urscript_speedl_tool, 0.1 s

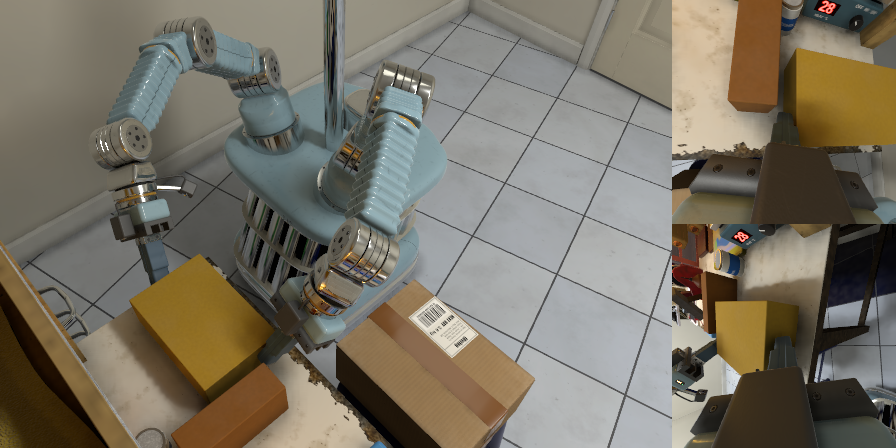R -280 769 519, 26 66 -70, -69 64 35, 0. L -93 764 385, -58 77 -25, -57 -17 80, 0. Camera 1562, 0 77 64, 100 0 0

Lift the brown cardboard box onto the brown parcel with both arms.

speedl(in_tool([0.004, -0.012, 0.014, 0.00, 0.00, 0.00]), a=5) # right
rq_move(254) # right
speedl(in_tool([0.012, 0.016, 0.000, 0.06, 0.00, -0.01]), a=5) # left
rq_move(255) # left
